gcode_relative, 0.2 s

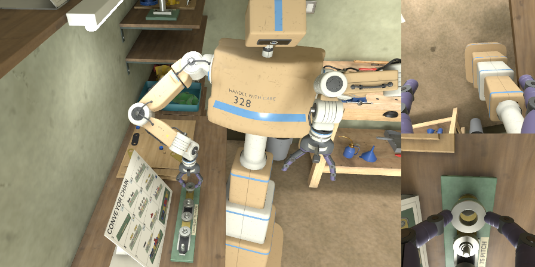R 195 -257 65, 0 0 -100, -21 98 0, 39, tips 0 -28 146, 0 28 146. L 357 201 444, 0 0 -100, 0 -100 0, 126, tips 0 75 146, 0 -74 147. Base. Camera 1121 74 1160, -75 -23 -63, -28 96 0

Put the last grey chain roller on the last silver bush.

T1 G91 G1 X-0.2 Y-0.4 Z-8.7 A0.0 B0.0 C0.0 S24.6
